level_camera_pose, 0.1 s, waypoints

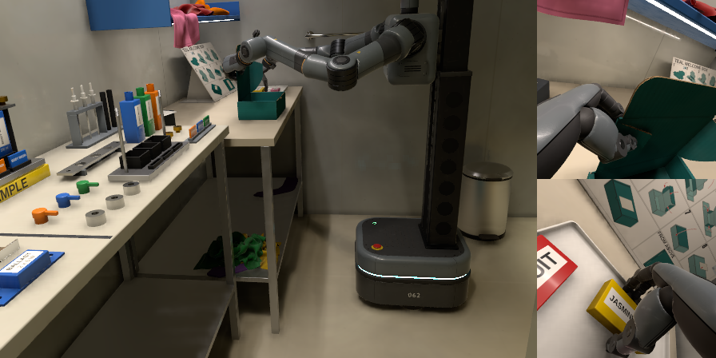R -77 366 2472, 1 97 25, -99 -2 13, 71, tips 16 3 123, 28 90 124, 6 90 125, -16 90 121. L -132 201 1849, 15 57 81, 98 2 -19, 1, tips 16 -33 123, 24 -51 124, 6 -51 123, -13 -52 120. Base. Camera 1187, -2 33 94, 100 5 0
R481592868501597525401498513071t500500500i500500500m500500500r500500500 L467550712515557581598502481001t500500500i500500500m500500500r500500500 B500500500

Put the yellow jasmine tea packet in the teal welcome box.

R481594868503597525401500513072i500501500m500501500 L467550713514557581598503481000t502476491i499515493m500515490r500502499 B500500501
